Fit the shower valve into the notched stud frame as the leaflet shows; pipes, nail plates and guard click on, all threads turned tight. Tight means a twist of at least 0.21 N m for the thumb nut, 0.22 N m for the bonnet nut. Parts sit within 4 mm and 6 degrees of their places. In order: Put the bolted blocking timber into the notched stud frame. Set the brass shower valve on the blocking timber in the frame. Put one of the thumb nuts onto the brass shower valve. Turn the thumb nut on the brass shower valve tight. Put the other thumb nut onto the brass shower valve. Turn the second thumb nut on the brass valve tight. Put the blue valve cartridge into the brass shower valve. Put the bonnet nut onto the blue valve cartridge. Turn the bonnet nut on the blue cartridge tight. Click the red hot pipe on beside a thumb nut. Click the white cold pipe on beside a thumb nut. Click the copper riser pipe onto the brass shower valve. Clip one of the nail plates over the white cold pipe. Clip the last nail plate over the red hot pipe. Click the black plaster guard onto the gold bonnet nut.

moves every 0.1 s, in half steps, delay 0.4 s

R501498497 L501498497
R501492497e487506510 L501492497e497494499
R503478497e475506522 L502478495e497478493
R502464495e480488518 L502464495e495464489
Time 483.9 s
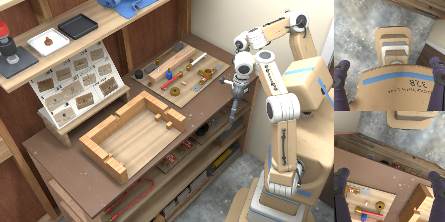C548 R574797564500600500458500409126t500426646i500574647e630726578 L563773498500600500542500591126t500575646i500426647e589719446

R501460497e489472505 L501460497e496458491
R501468497e493472499 L501468497e495466494
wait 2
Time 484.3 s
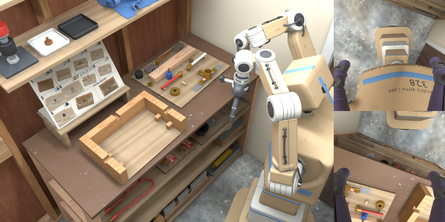C548 R574793564500600499458499409126t500426646i500574647e627725581 L563769498500600500542500591126t500575646i500426647e589715445

hold
hold
hold
B501500502
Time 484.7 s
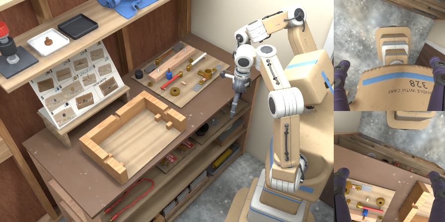C548 R574790564500600499458499409126t500426646i500574647e626722581 L563765498500600500542500591126t500575646i500426647e589711444

B503499510
B507497520
B511496531
R499498498 B515495541
B518494550
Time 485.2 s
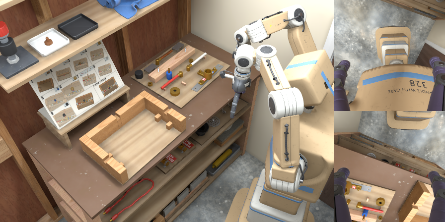C548 R574790564500600500459500409126t500426646i500574647e625722582 L563765498500600500541500591126t500575646i500426647e589711444

B521493560
B523492566
B526492573
B528491578
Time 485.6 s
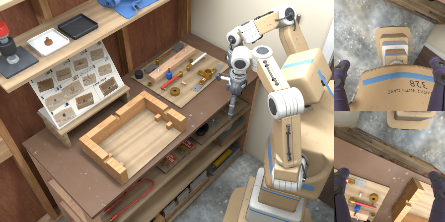C548 R561790562500600499468499405126t500426646i500574647e608722584 L557765495500600500532500595126t500575646i500426647e588711444

B529491581
B529491582
B529491581
B529491581
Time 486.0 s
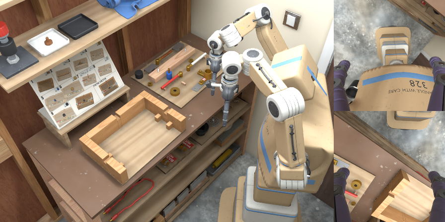C548 R539790553500600500488500401126t500426646i500574647e579721584 L548765487500600500512500599126t500575646i500426647e588711442

B528492577
B526492573
B523492565
B521493559
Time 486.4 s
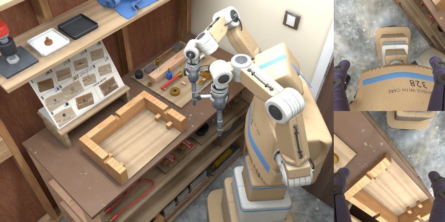C548 R514790537500600500512500401126t500426646i500574647e545721577 L538765475500600500488500599126t500575646i500426647e589711441

B518494550
B514495541
B511496532
B507498521
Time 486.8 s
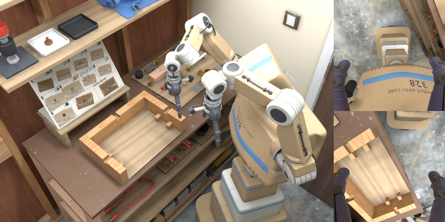C548 R495790518500600500532500405126t500426646i500574647e519721565 L532765462500600500468500595126t500575646i500426647e589710440

B503499509
hold
hold
hold
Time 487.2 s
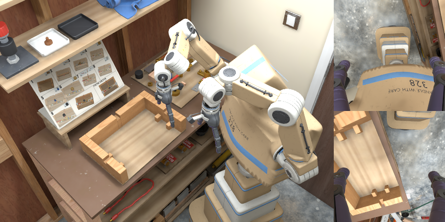C548 R488790507500600500543500410126t500426646i500574647e508721557 L531765455500600500457500590126t500575646i500426647e589710440

hold
hold
hold
hold
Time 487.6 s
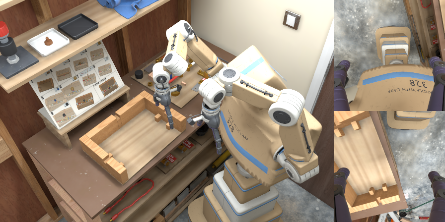C548 R487789506500600500543499410126t500426646i500574647e507721557 L531765455500600500457500590126t500575646i500426647e589711440

hold
R504500498499498498500
R506506495498496495500
R510514493493492490500
R512520492489488485500e465530516
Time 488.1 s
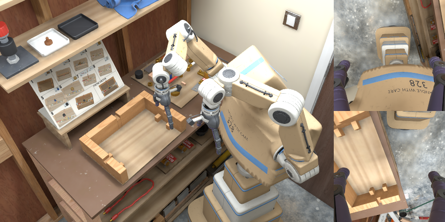C548 R487790506500600500543500410126t500426646i500574647e507721557 L531765455500600500457500590126t500575646i500426647e589711440

R514522492485484482500e457542522
R516528491482482480500e453552526
R517530490478482475500e451562533
R516532493473482475500e453570541
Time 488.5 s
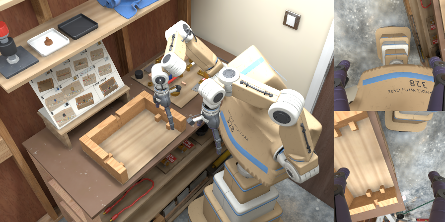C548 R488792505506600496547494412126t500426646i500574647e503725559 L531765455500600500457500590126t500575646i500426647e589711440

R514532496468484473500e454582549
R510532502464486475500e460592558
R506530508463490477500e470598564
R499530518460494481500e482604572
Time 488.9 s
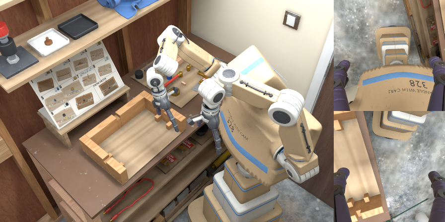C548 R491798503523596485555474421126t500426646i500574647e494737566 L531765455500600500457500590126t500575646i500426647e589711440

R494530529459500483500e501600579
R486532542462506489500e518594587
R480534553466512493500e533584586
R474536569471516500500e547574588
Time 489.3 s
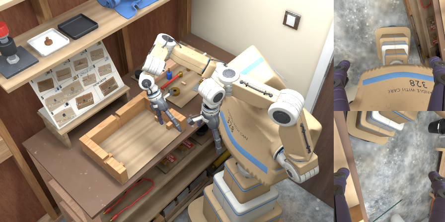C548 R493805503541584464555445437126t500426646i500574647e487758580 L530765455500600500457500590126t500575646i500426647e589711440

R475536584477520506500e565556589 Le495502502
R476536597484522514500e578536588
R478532607496522520500e584506578
R485528612506520522500e585486566
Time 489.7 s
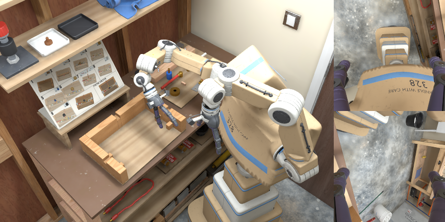C548 R489812513544568441547427451126t500426646i500574647e494776598 L531765455500600500457500590126t500575646i500426647e589711440

R492518616513516525500e587470555
R496510616521512528500e581448542 Le494500501
R500500610530506528500e569430526
R502488600537498527500e555418510
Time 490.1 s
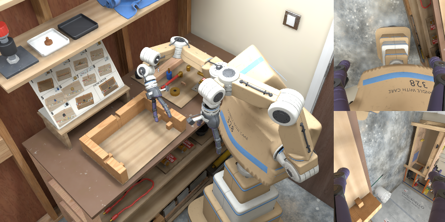C548 R482820534526566430548428450126t500426646i500574647e512778616 L531765455500600500457500590126t500575646i500426647e589711440

R505478588538492525500e544414495
R508474575540488519500e532410483
R509470562542484514500e518412472
R508468547540482510500e508414464
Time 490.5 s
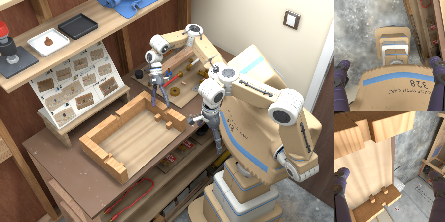C548 R480822559506580441557448436126t500426646i500574647e528764623 L531765455500600500457500590126t500575646i500426647e589711440

R509470533538480507500e501422458
R510472526534480502500e495432456
R512476517529484500500
R509480511525486497500
